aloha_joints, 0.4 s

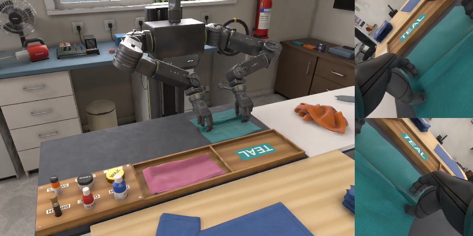R joints 97 24 -120 118 39 -68 107, 476 -33 13, 5 1 -100, 99 9 5, 29, tips 14 22 103, 20 64 106, 5 63 106, -8 33 54, -18 33 48. L joints 71 53 -92 127 32 -73 80, 471 151 13, 4 0 -100, -100 5 -4, 42, tips 12 -10 104, 20 -64 105, 5 -65 105, -8 -34 55, -18 -33 50. Torso joints 639. Base. Camera 1354 -515 618, -81 32 -49, 38 93 -1
[1.238, 0.930, -1.605, 2.209, 0.554, -1.280, 1.391, 0.52, 0.012, -0.010, 0.104, 0.020, -0.064, 0.105, 0.005, -0.065, 0.105, -0.008, -0.034, 0.055, -0.018, -0.033, 0.050, 1.697, 0.426, -2.103, 2.061, 0.681, -1.195, 1.876, 0.36, 0.014, 0.022, 0.103, 0.020, 0.064, 0.106, 0.005, 0.063, 0.106, -0.008, 0.033, 0.054, -0.018, 0.033, 0.048, 0.639, 0.000, 0.000, 0.000]

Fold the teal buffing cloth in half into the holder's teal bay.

[1.229, 0.920, -1.607, 2.181, 0.528, -1.261, 1.390, 0.33, 0.013, -0.014, 0.104, 0.020, -0.061, 0.105, 0.005, -0.061, 0.105, -0.009, -0.034, 0.056, -0.018, -0.033, 0.049, 1.700, 0.415, -2.117, 2.036, 0.680, -1.174, 1.876, 0.27, 0.013, 0.023, 0.104, 0.020, 0.058, 0.105, 0.005, 0.058, 0.105, -0.008, 0.034, 0.055, -0.018, 0.033, 0.049, 0.639, 0.000, 0.000, 0.000]
